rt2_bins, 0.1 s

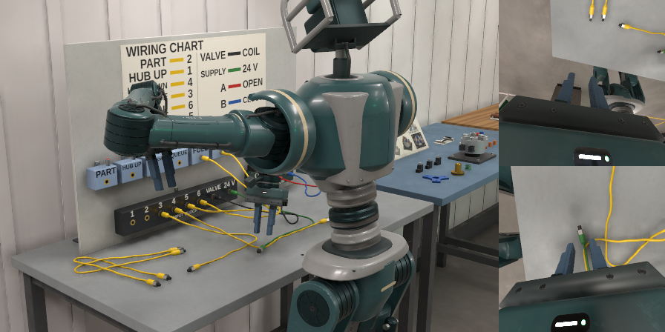R 313 -50 59, -8 25 -96, 95 30 0, 28. L 296 311 278, -26 0 -96, 0 -100 0, 27. Base. Camera -870 1281 723, 66 -71 -26, -73 -68 -1

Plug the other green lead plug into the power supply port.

0 126 132 122 128 128 130 191 128 128 128 128 128 128 191 128 128 128
